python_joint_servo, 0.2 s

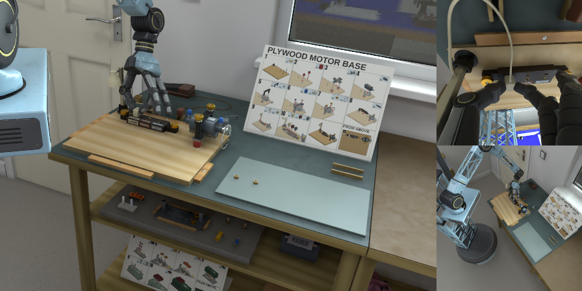R joints -73 59 -27 94 22 59 82, 419 469 60, -19 -38 -91, 72 -68 13, 13, tips 0 -18 175, 30 99 175, 0 18 177, -30 95 177. Torso joints 599. Base. Camera 206 -774 615, 33 81 -48, 94 -33 8
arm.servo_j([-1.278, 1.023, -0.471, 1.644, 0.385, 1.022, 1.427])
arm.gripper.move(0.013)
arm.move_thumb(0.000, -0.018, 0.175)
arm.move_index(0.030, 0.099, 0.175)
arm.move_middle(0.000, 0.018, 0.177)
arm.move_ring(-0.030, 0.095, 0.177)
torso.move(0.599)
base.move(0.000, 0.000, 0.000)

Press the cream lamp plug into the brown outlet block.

arm.servo_j([-1.278, 1.016, -0.472, 1.651, 0.383, 1.021, 1.426])
arm.gripper.move(0.000)
arm.move_thumb(0.000, 0.010, 0.160)
arm.move_index(0.030, 0.100, 0.174)
arm.move_middle(0.000, -0.024, 0.152)
arm.move_ring(-0.030, 0.094, 0.177)
torso.move(0.598)
